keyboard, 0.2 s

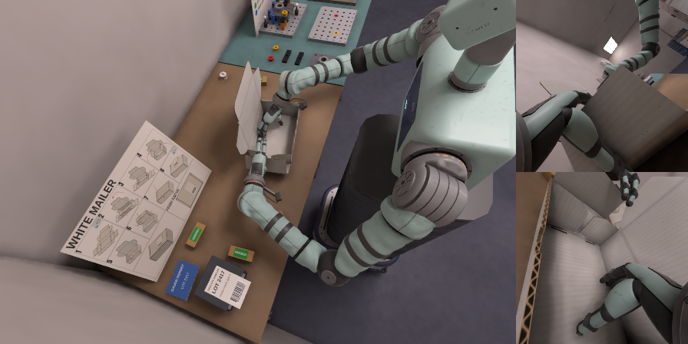R -46 882 622, -2 100 -1, -84 -2 -54, 73, tips 13 -4 105, 17 79 106, 3 85 105. L -76 810 461, 7 70 71, -7 72 -69, 81, tips 13 22 97, 18 -97 100, 3 -98 101. Base. Camera 896, -10 89 44, 99 12 0

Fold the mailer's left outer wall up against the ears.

R> x36 thumb 1 9 0 index 0 -6 0 middle 0 -4 0 L> d5 r12 w18 e2
